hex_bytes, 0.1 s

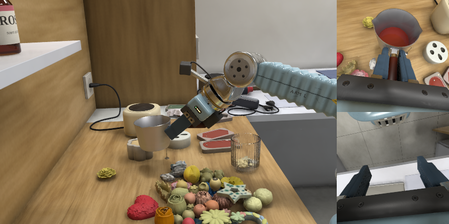R 674 161 993, 0 100 0, -100 0 1, 94. L 1 278 728, -66 67 33, 45 1 89, 20. Camera 384, -2 30 95, 100 5 0

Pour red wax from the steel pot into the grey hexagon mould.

8008008008008008000008388F07E87B9818887FFF
